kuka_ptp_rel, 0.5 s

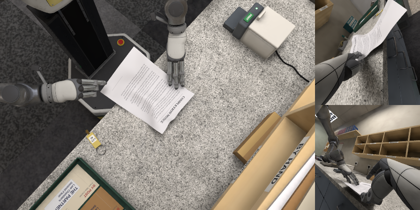R joints -37 53 -15 139 133 -13 -84, 284 -164 103, 35 69 -64, 64 32 70, 28, tips 14 20 134, 17 81 135, 6 47 80, -11 44 71. L joints 55 53 -118 123 -18 -50 80, 410 117 -14, 17 10 -98, -59 81 -2, 39, tips 31 -105 101, 29 -155 104, 5 -165 110, -19 -156 106. Torso joints 849. Camera 623 -233 953, -15 17 -97, 75 66 -1

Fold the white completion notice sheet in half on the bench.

R: PTP_REL {A1 -0.18, A2 -0.06, A3 -0.01, A4 0.12, A5 -0.07, A6 -0.01, A7 -0.10}
R: GRIP(27.5)
L: PTP_REL {A1 4.04, A2 2.06, A3 -1.46, A4 3.70, A5 0.66, A6 1.54, A7 -1.08}
L: GRIP(41.0)
L: SET_thumb({thumb_x 0.5, thumb_y -1.0, thumb_z -2.2})
